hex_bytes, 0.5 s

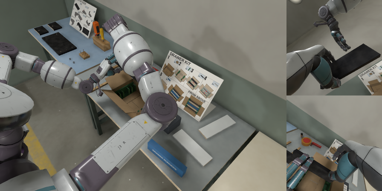R -54 629 930, -1 100 -1, 75 1 66, 46, tips 21 25 153, 30 92 154, 6 91 154. L -140 720 996, 76 17 63, -17 98 -6, 68, tips 21 -13 153, 30 -101 155, 6 -102 154. Base. Camera 1009, 0 71 70, 100 0 0

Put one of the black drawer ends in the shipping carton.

8008008008008008009B9800800800800800800800800800A1B71580C9A78158288DD800800800800800800800800800800800800
